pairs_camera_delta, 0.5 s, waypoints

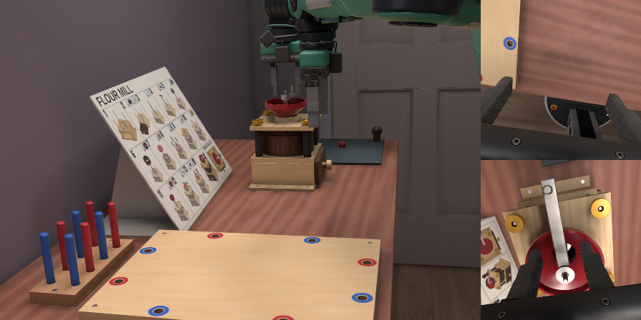R 114 -166 1496, 6 96 27, 97 1 -26, 44. L 146 -86 1149, 6 96 26, 25 -27 93, 108. Base. Camera 1253, -6 -96 -26

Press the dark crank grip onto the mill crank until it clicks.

R: position x=+20 y=-44 z=+11 rotation rx=-0.3 ry=-9.3 rz=-2.5 | L: position x=+0 y=+0 z=+0 rotation rx=-0.1 ry=+0.0 rz=+0.0 | base forward=+0 left=+0 turn_left=+0.0
